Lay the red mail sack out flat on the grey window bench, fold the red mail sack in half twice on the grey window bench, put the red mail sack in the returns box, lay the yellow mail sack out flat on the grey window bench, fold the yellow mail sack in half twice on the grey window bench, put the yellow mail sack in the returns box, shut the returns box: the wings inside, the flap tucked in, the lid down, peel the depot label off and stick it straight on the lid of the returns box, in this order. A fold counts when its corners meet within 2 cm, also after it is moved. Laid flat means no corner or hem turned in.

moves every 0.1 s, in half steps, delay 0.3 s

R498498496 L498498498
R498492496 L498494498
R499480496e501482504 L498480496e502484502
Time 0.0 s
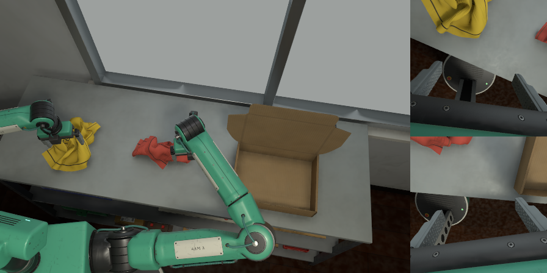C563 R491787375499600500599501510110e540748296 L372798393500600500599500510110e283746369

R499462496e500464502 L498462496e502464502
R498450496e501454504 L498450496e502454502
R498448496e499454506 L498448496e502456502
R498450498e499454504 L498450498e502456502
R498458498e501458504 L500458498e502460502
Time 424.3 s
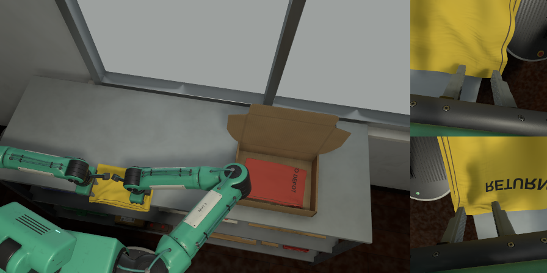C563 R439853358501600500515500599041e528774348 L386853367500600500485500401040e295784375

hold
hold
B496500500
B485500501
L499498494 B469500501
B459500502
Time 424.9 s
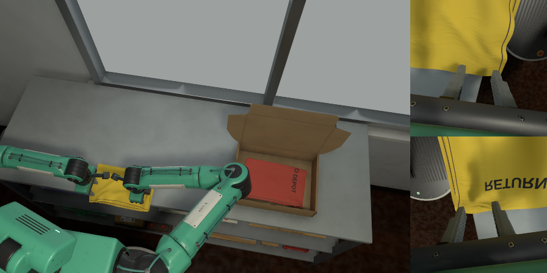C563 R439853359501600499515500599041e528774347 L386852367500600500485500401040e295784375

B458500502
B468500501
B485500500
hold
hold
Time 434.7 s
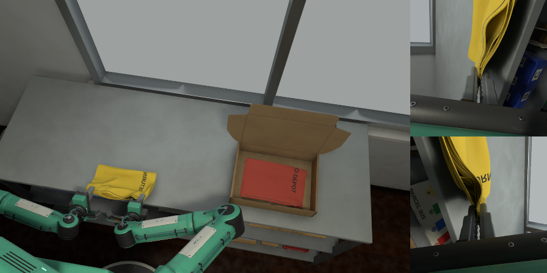C563 R440845360512561578509421561005e525796321 L387845368512560579491580441005e291803347

R508422545459500507500e510424517 L510424543458500505500
R508420545461500507500e502432516 L508422543460498505500
R505420542463500507500 L505420542462498505500
R505418540467500506500 L507418541464500505500
R505416542468500504500 L507416541466500504500
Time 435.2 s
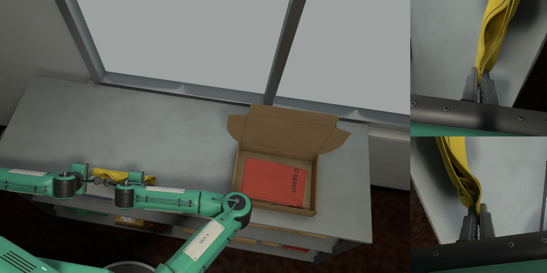C563 R442825372508586550513449585005e529776325 L389825380507586550487551415005e293785356

R507424539470500504500 L507424539470500504500
R505430536474500503500 L507430535474500503500
R505446526480500503500 L503446526482500502500
R502464514488500502500 L502464514488500502500
R501484504494500501500 L501484504494500501500e509488505
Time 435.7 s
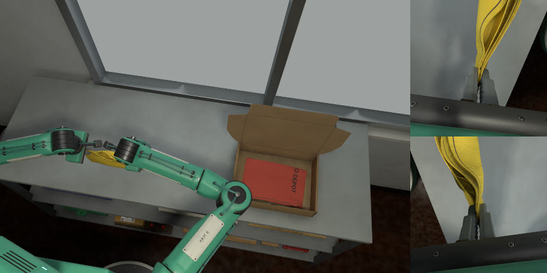C563 R444804384504597523515476596005e525764331 L391804392503597523486523404005e301772363

R500494500 L500494500e506490503
hold
hold
hold
hold
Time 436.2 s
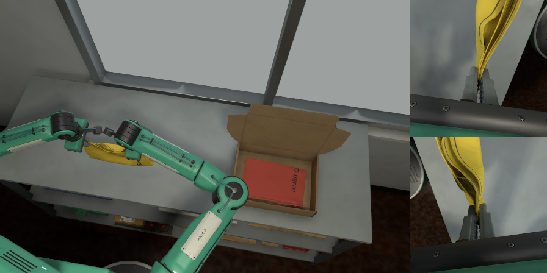C563 R444800386503598517515482597005e523761332 L391799394502598517485518403005e303769364

hold
hold
hold
hold
hold
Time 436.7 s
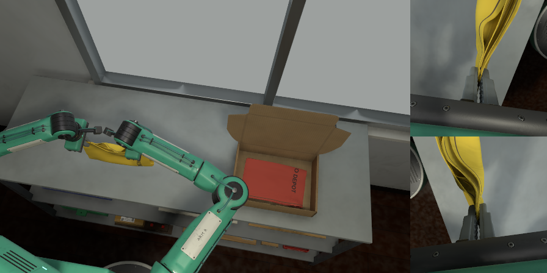C563 R444800386503598517515482597005e523761332 L391799394502598517485518403005e303769364

hold
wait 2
B500499500
B500495500
B500489500
B500482500
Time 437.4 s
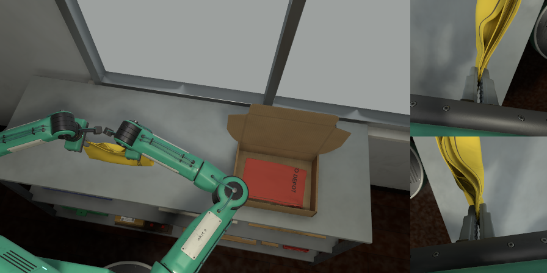C563 R444800386503598517515482597005e523761332 L391799395502598517485518403005e303769364

B500475500
B500468500
B500461500
B500456501
B500451501
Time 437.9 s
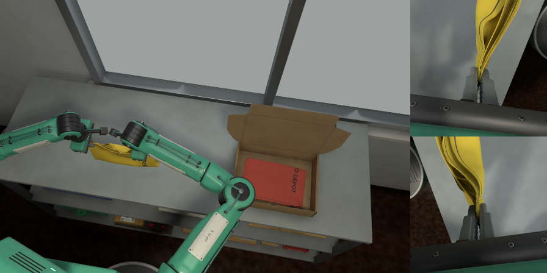C563 R453800385503598517515482597005e534761331 L400799393502598517485518403005e314769362

B500446500
B499441500
B499438500
R503498496 B500435500
L501498496 B500432500
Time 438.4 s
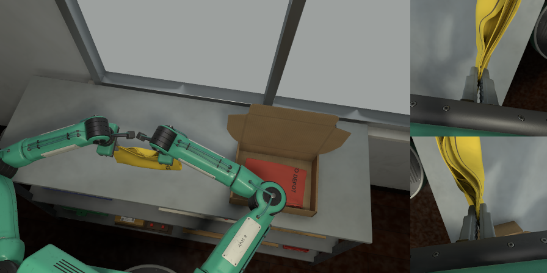C563 R478800381503598517514482597005e561761327 L426799389502598517486518403005e341769358

B500430501
B500428501
B500429500
B500427500
B500429501
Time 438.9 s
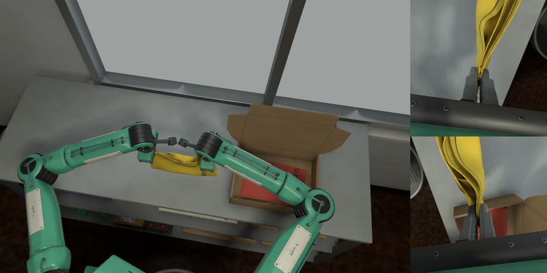C563 R515800375503598517514482597005e598761321 L462799383502598518486518403005e378769352

B500432500
B500434500
B500436500
B500440500
B500443500
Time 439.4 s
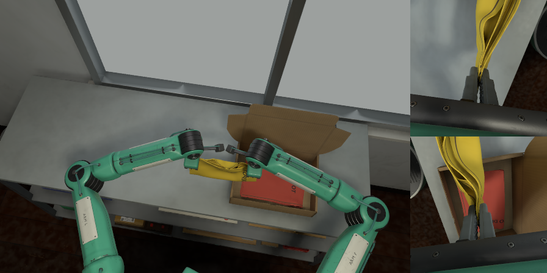C563 R554800370503598518514482597005e636761316 L501799377502598518486518403005e416769346

B500447501
B499453501
B499460500
B500465500
B500471500
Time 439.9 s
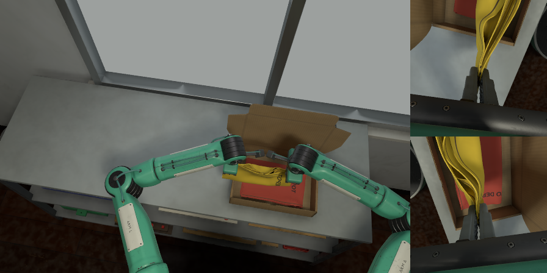C563 R585800365502598518514482597005e665761311 L532799373502598518486518403005e445769341

B500479500
B500486500
B500492500
hold
hold
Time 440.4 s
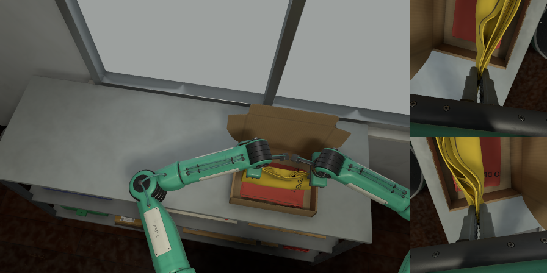C563 R601800363502598518514482597005e680761309 L548799370502598518486518403005e459769339

hold
hold
hold
hold
hold
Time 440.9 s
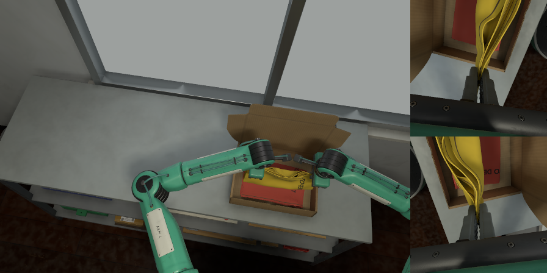C563 R601800362503598518514482597005e680761309 L548799370502598518486518403005e460769339

hold
R501500510504500499500 L502500512504500499500
R506500528508500499500 L504500530508500499500
R511502551514502498500 L509502553514502498500
R514506573520502497500 L514506575520502497500
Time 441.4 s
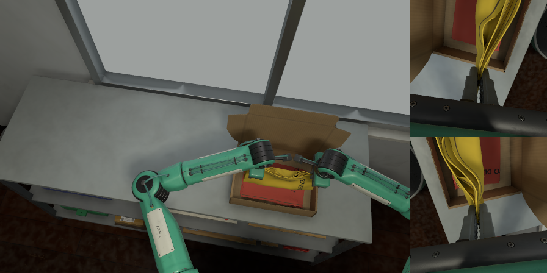C563 R601800363503598519514481597005e680762309 L548799371502598519486519403005e460769339

R515510585524502497500 L513510587524502497500
R515512587524502497500 L514514589524502495500
R514522573520502497500 L512522577520502495500
R510534561516502498500e487514508 L510534563516502498500
R508546549512502498500 L507546552514502498500
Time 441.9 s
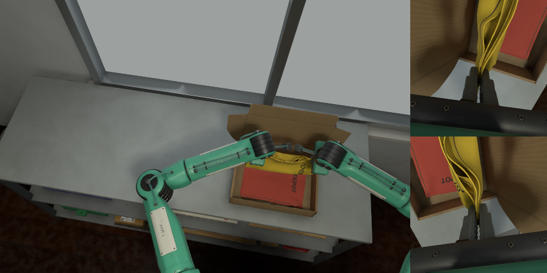C563 R605802383506594535515465592005e678763311 L552802392505594535485535408005e464770340

R507552537510500497500 L505552540510500499500
R503554524 L505556524506500499500
R501554510504500499500 L503554508e501522496
R498554488500500502500 L496554488500500500500
R496554470498500500500 L494552471498500500500
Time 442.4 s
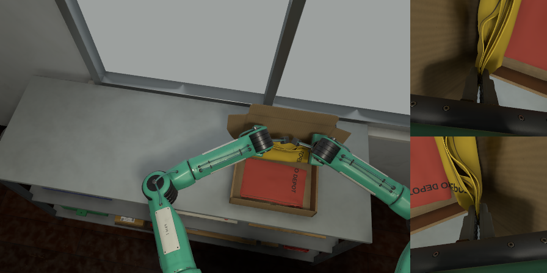C563 R607816396508590543515456588005e675769312 L554815405507590544485544412005e467776340

R492554455494500501500 L492554455494500501500
R491556447492500501500 L491556445492500501500
R490556441490500501500 L490556441490500501500
R490554439488500502500e507524489 L490554439488500502500
R490554437486500504500e507522489 L490554437486500502500
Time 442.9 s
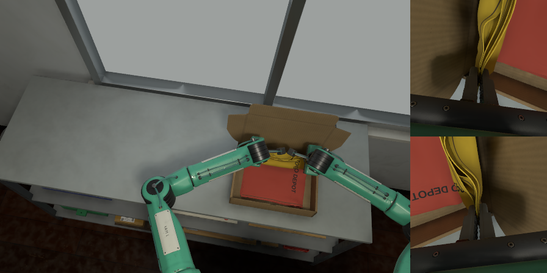C563 R605831388507591541515459590005e676777310 L552831397507591540485541410005e463783338

R490552437486500504500 L490552437486500502500
R490548441484500502500 L490548441484500502500
R491544445480500503500 L491544445482500504500
R492540451480500503500 L492538451480500505500
R492536455480500503500 L494536454480500503500
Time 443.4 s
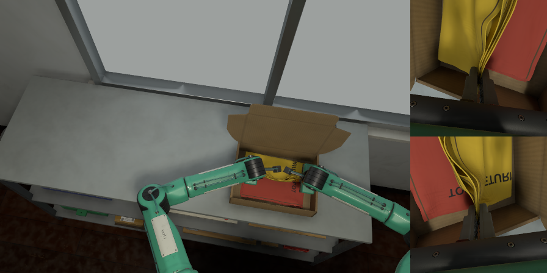C563 R603846372505596529516471594005e679784306 L550845380505596529484529406005e459791334

R494524467484500504500 L496524466484500502500
R497514478490500503500 L495514478490500501500
R498506488 L498506488494500501500
R499500494498500500500
hold
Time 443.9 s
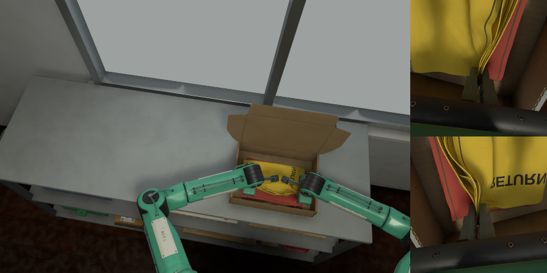C563 R601854362502599515517485598005e679788305 L548854371503599515484515402005e459795332

hold
R500498498500500500527 L499500496500500500527
hold
L500498498
hold
hold
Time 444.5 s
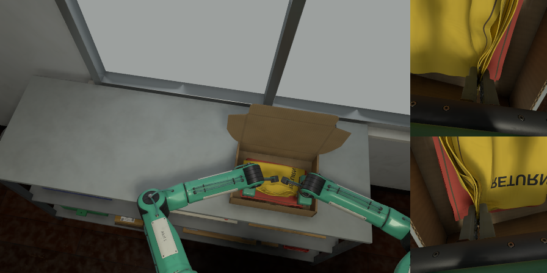C563 R601854361502599514516486598017e679788304 L548854370502599514484514402026e459795332

R500490498498500500500 L499488496498500500500
R499478496 L499476496
R497458494496500501500 L499458494494500501500e504476512
R499440494492500501500 L499442494492500501500
R500422500490500501500 L500422500490502501500
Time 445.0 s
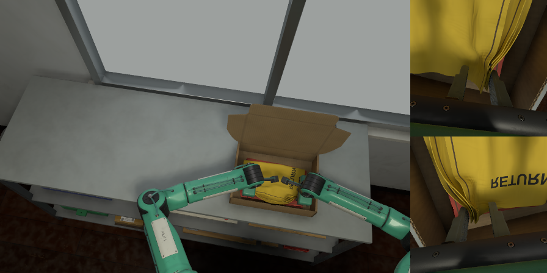C563 R601853361502599513517487598032e679788305 L548852370502599513484513402032e459794332

R501410506488500502505e492454519 L501410506490502501504
R502404512490500501500e489450522 L502404512490500503500
R502406514490500501503e490456517 L502406514490500503504
R503428510492500501500e492464513 L504426512492500501500
R501450508496500501500e489478511 L503450508
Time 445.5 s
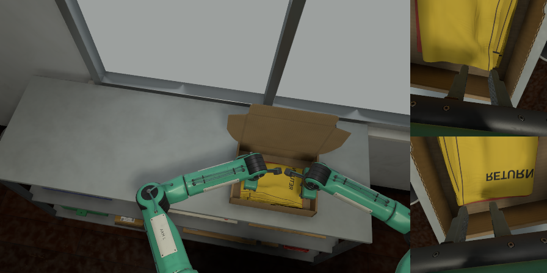C563 R601834362501600505517495598037e678777308 L548833371501600505483505402036e461783337

R500474502e491494507 L500476502498500500500
Re496498502
L500498498
hold
R500500498 L499500496
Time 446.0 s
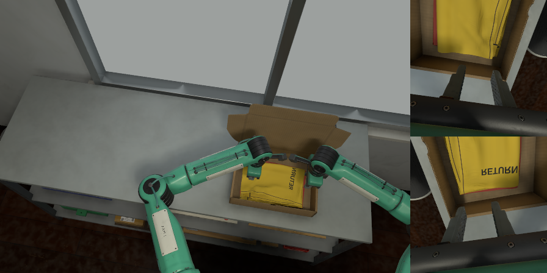C563 R601820365500600500517500599040e677772310 L548819374500600500483500401040e463778339

R501510496 L499510494
R501524492500500500495 L497524492500500500495
R504546485 L493546489
R506566481500500500485 L490564485500500500485
R507582477 L488580483
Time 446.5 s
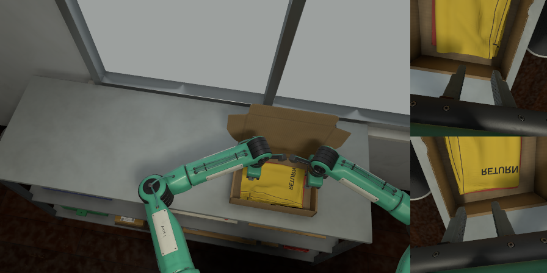C563 R602822364500600500517500599036e677773310 L548822373500600500483500401037e463779338

R505584475500500500488 L486584482500500500487
R505580475 L487580479
R503574477500500500491e504530487 L491572481500500500492
R503562479 L493562481
R502550482 L493550481
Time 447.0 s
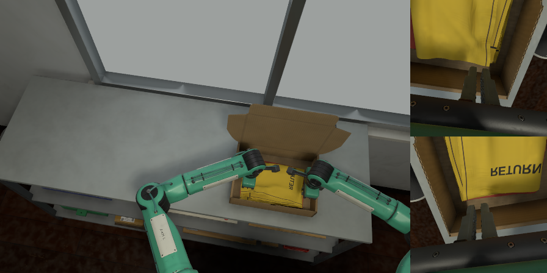C563 R603843358500600500516500599009e680784305 L545843369500600500483500401008e459789334

R500538484 L496538482e497512494
R498532484 L498532484
R498522488 L498522488
R499514492 L499514490
L499506494
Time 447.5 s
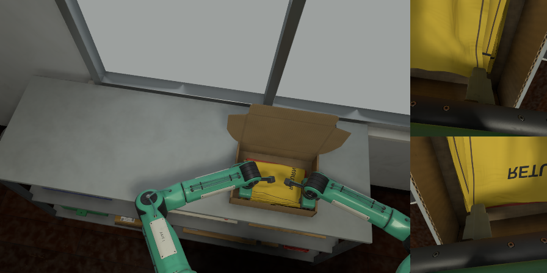C563 R603857354500600500517500599000e680790303 L544856364500600500483500401000e457795331

hold
R500498498
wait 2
R500500498 L500500498
R500502498 L500504498
R500504498 L500504498
R500504498 L500504498
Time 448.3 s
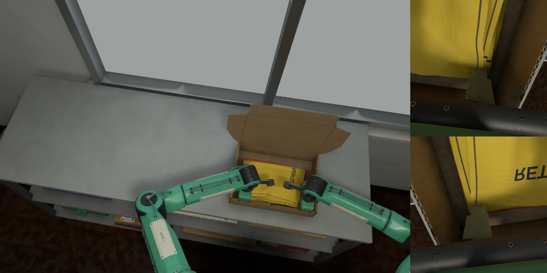C563 R603859353500600500517500599000e680791302 L544859363500600499483499401000e457796331

R500504498 L500504498
R500506498 L500504498
hold
R502502498
hold
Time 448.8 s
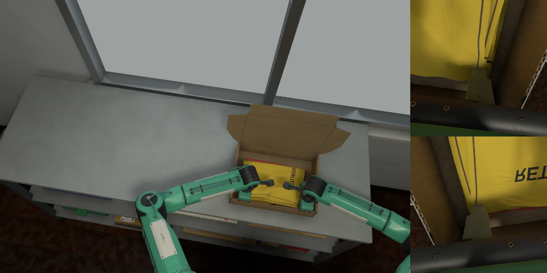C563 R603860353500600500517500599000e680791302 L544860363500600500483500401000e457796330

R500504498 L500504498
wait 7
R502494498 L500496498
R502484498 L500486500
R500470500 L500470500
R498454502 L504454501
R493444507 L513444504
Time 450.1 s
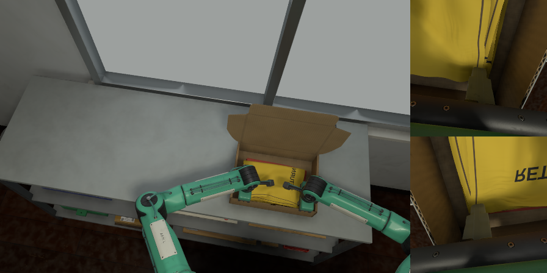C563 R603860353500600500517500599000e680791302 L544859363500600500483500401000e457796331

R490440513500500500515 L525440507500500500515
R486440518 L534440510
R485444522500500500530 L536444511500500500530
R486456516 L529456508
R489470509 L519470504
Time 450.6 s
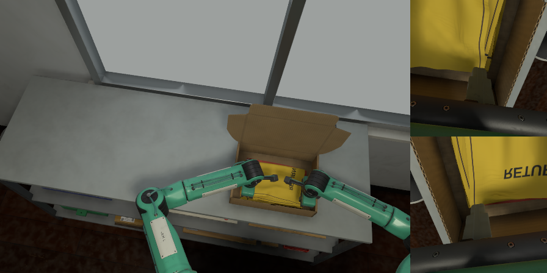C563 R602847356500600500517500599010e679785305 L548846365500600500483500401008e461791334

R494484503 L508486501
L502494500
hold
R500500498
hold
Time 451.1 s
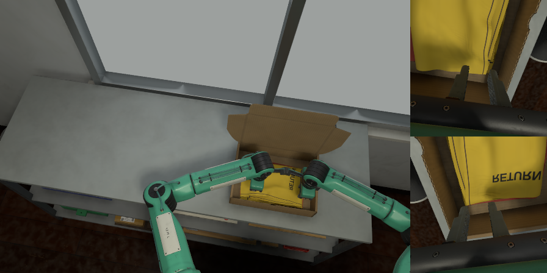C563 R599838359500600500517500599030e677782308 L553838367500600499483499401030e466788337

hold
L499502506
L498504518502500500497
L499508536
L499512551500500500487
L497514557
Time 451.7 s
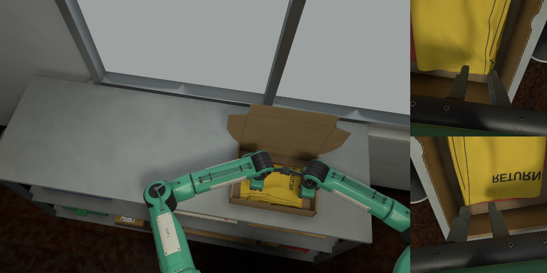C563 R599838359500600500517500599030e677782308 L553839369500600500483500401027e466788337

L497512553502500500486e523494509
L497510541e519492508
L499506524
L499500510
hold
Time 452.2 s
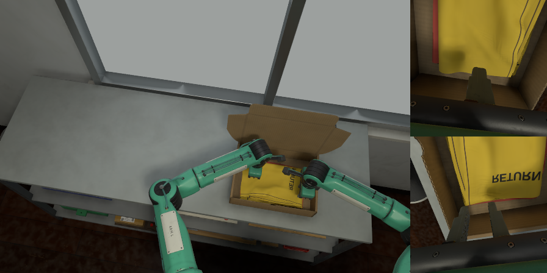C563 R599838359500600500517500599030e677782308 L553842383500600500483500401000e471787339

L500498498
hold
hold
L497504506504500499500
L494510517510500499500
L492522531520498497500
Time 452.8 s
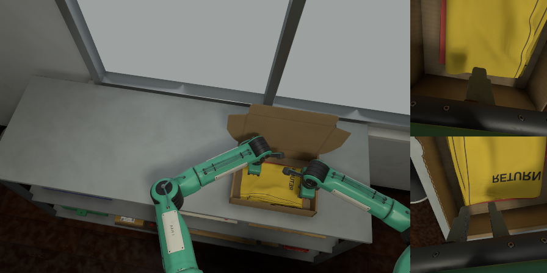C563 R599838359500600500517500599030e677782308 L553843385500600500483500401000e471787339

L490530544526498497500
L488536544526500495500
L489538538522500495500
L493538523514500498500
L497534510
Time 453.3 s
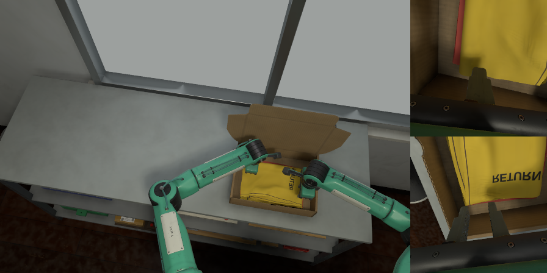C563 R599838359500600500517500599030e677782308 L550850394503598518484518403000e469790337

L500524502
L502514500
L500506498
hold
hold
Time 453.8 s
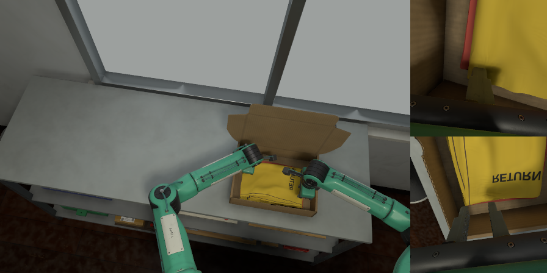C563 R599838359500600500517500599030e677782308 L550858398504597523484524404000e469794336

L500498498
hold
L500500498
L500502500
L500502500
L500502498
L500502498
L500504500
